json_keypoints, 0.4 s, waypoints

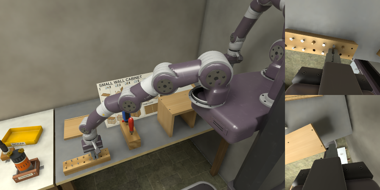R 383 -272 1122, 0 0 -100, -20 -98 0, 0. L 311 620 853, -1 1 -100, -1 -100 -1, 6. Base. Camera -338 605 1659, 76 -31 -57, -39 -92 -2
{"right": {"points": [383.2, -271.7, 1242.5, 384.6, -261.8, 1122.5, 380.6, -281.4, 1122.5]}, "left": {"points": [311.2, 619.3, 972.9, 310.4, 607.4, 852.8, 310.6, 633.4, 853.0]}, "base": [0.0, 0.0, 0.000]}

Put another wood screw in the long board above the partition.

{"right": {"points": [383.3, -271.7, 1242.4, 384.7, -261.9, 1122.4, 380.7, -281.5, 1122.4]}, "left": {"points": [311.8, 614.4, 1029.6, 311.1, 605.5, 909.5, 311.2, 625.5, 909.7]}, "base": [0.1, 0.1, 0.000]}
